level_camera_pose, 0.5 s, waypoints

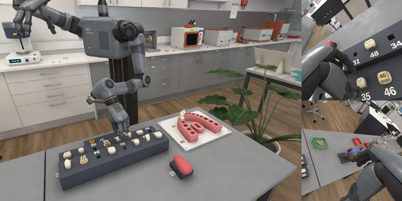R -438 59 728, 0 100 0, -42 0 -91, 96, tips 17 -13 122, 29 106 123, 6 107 125, -18 107 121. L -145 487 650, 0 100 1, -70 -1 71, 19, tips 17 -22 124, 26 -71 125, 6 -44 75, -13 -40 66. Base. Camera 571, 0 44 90, 100 -1 0
R391515432500600500458500409096t500500500i500500500m500500500r500500500 L464622413500600501430499571019t500500500i500500500m500500500r500500500 B500500500

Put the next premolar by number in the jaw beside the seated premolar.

L464629413500600501430499571012t500495500i499506500
